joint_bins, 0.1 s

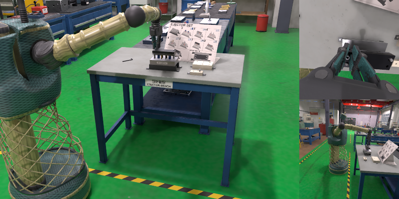R joints 121 41 57 86 113 78 20, 847 -283 156, 5 2 -100, 28 -96 -1, 12. Torso joints 552. Base. Camera -621 -1765 706, 62 66 -42, 72 -69 -3

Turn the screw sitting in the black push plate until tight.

131 126 122 128 130 128 166 0 128 128 128 128
